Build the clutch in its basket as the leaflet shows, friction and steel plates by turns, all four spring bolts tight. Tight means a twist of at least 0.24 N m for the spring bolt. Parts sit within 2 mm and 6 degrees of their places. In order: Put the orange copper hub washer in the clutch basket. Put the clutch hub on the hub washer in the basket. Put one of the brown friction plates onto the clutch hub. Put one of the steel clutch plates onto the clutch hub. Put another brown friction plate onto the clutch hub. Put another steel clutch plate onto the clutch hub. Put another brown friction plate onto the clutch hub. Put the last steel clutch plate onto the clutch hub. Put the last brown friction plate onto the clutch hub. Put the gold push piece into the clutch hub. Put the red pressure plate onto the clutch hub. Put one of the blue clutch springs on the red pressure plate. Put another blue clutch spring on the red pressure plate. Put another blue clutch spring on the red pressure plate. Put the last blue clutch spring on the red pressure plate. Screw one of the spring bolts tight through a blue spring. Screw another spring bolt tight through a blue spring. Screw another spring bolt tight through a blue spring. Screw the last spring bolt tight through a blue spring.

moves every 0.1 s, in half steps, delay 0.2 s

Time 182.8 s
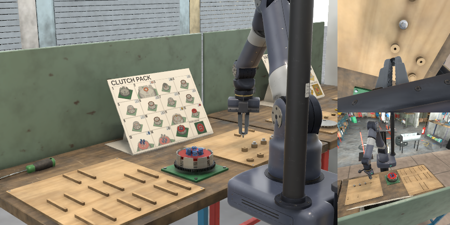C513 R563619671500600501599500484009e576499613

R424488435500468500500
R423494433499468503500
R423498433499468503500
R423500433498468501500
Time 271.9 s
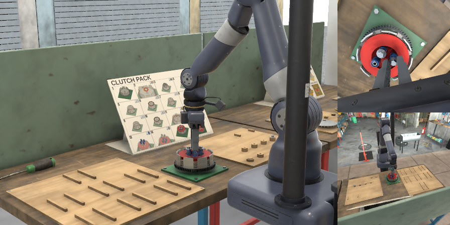C513 R517619625500600500518500402016e559495592

R501500502500392500500
R503500501500392500500
R502498499500394500500
R502498499501400502500
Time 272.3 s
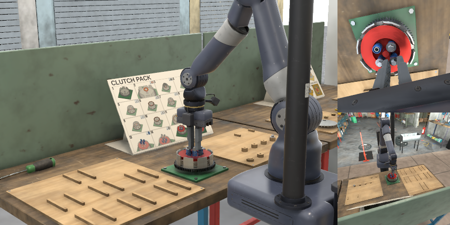C513 R517619625500600500584500445016e559495592

R502500499501438502500
R503500501500478500500
hold
R500498500500500500484
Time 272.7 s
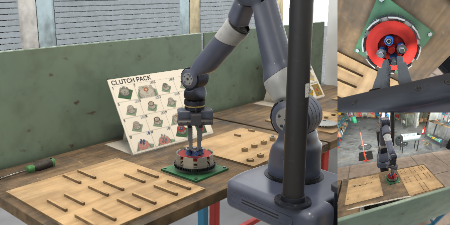C513 R518619625499600501600501508016e559495592

hold
R502500499
hold
hold
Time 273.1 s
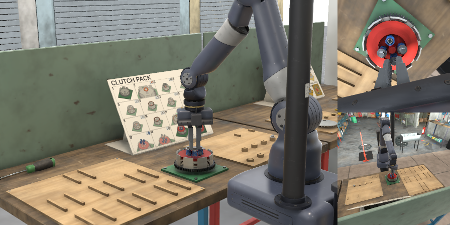C513 R517619625500600501599500510010e559495592

hold
R502500499500544500500
R502500499500590500500
R502500499500606500500
R503500501500606500500
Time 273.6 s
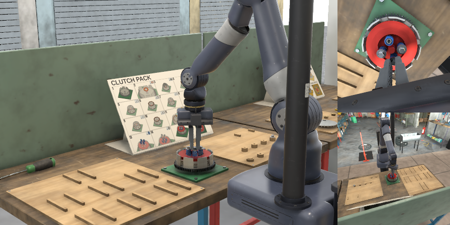C513 R517619625500600501599500487009e559495592

R503500501500606500500
R502500499500606500500
R502500499500606500500
R502500499500608500500
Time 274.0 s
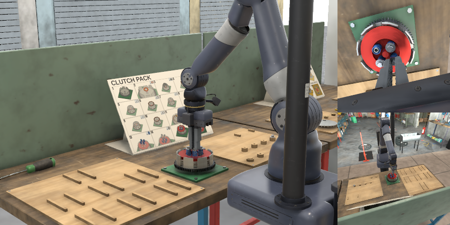C513 R517619625500600501568501427009e559495592

R503500501498606501500
R503500501498606501500
R502500499500608500500
R500500500500606500500
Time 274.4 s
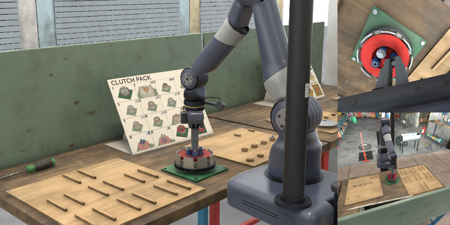C513 R518619625500600501495501400009e559495592

R502500499500606500500
R502500499500606500500
R502500499500606500500
R502500499500606500500
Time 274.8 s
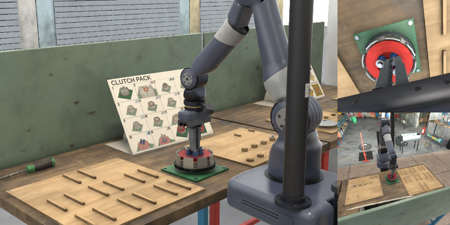C513 R517619625500600501425500434009e559495592

R502500499501608502500
R502500499501608502500
R501500502500608500500
R501500502500606500500
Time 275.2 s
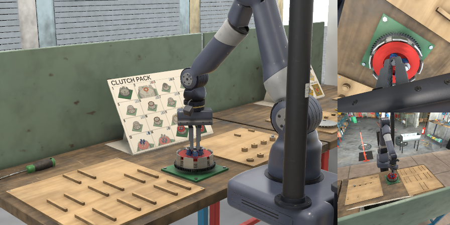C513 R518619625500600501400500508009e559495592

R502500499500606500500
R502500499501606502500
R502500499500606500500
R500500500500608500500
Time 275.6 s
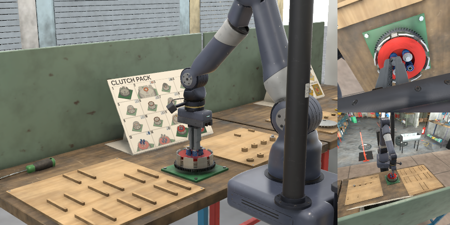C513 R518619625500600501437500578009e559495592

R502500499500606500500
R502500499501600502500
R503500501500566500500
R501500502500528500510
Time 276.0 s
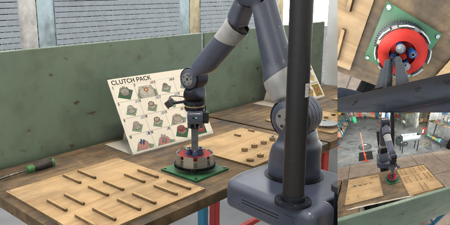C513 R517619625500600501512499599009e559495592

R502500499500508500507
R502500499
hold
R501498502500492500500
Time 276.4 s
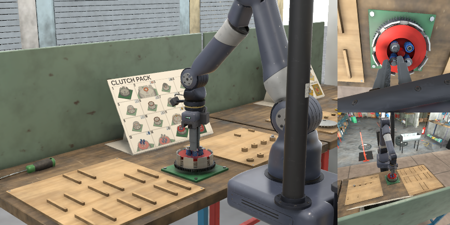C513 R518619625500600501542500591016e559495592

R500498500500454500500
R502500499500414500500
R502500499500398500500
R503500501500394500500
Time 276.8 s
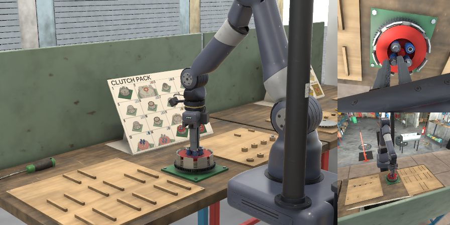C513 R517619625500600501528499596016e559495592

R503500501500392500500
R502500499500392500500
R502498499500392500500
R500498500500392500500
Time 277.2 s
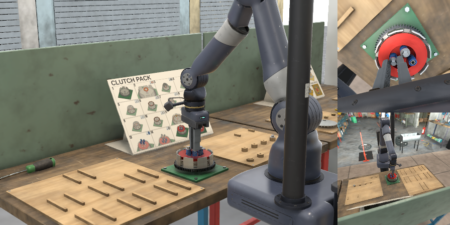C513 R518619625500600501452499588016e559495592

R500500500500394500500
R502500499500394500500
R503498501500392500500
R503498501500392500500
